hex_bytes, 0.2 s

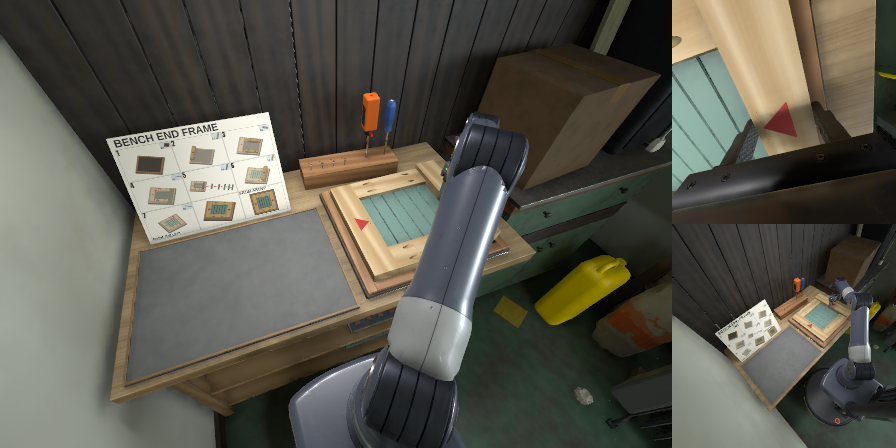R 361 608 656, 0 100 0, 94 0 34, 70. Base. Head -20 49. Camera 680, 0 75 66, 100 0 0

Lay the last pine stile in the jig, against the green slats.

7F180381F7F4852804750800800800800800
